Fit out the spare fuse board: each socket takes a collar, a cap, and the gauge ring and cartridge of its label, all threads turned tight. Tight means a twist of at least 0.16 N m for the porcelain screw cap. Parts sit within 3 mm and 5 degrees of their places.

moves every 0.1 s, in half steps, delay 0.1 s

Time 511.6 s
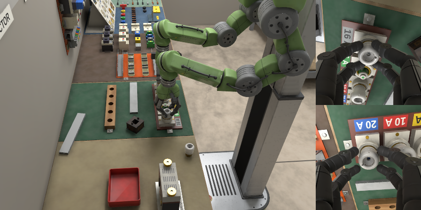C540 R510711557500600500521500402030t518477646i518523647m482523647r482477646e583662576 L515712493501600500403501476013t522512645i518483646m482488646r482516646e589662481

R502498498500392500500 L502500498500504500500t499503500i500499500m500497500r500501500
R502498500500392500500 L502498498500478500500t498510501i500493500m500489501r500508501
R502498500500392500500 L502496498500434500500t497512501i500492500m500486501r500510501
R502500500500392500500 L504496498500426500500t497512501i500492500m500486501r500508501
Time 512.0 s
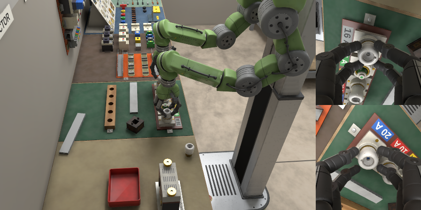C540 R510711557500600500585499447030t518477646i518523647m482523647r482477646e582665575 L514712493500600500410501456027t520521646i518478646m482480646r482521646e589662481

R502500500500392500500 L504494498500458500500t498504500i500498500m500494500r500502500
R502500500500392500500 L502492500t499500500m500501500
R502502500500392500500 L502488500t500498500m500503500r500499500
R502502500500392500500t500505501i500494500m500494500r500505501 L502486500
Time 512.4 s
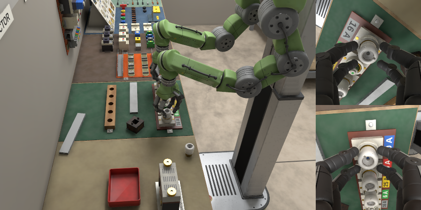C540 R510711557501600500597499524030t518477646i518523647m482523647r482477646e581668575 L515710493500600501420501441034t518525646i518476646m482475646r482524646e589663481

R502500500500392500500t500510501i500488500m500488500r500510501 L502486500
R502500500500416500500t500511500r500511500 L502484500498494502500t500507500i500493500m500493500r500507500
R502500498498458500500t500504498i500494498m500494498r500506498 L504482500494480504500i500492500m500492500r500508500
R502502500500490500500t500505497i500490495m500490495r500510495e498514500 L504478498492468503500e502496502
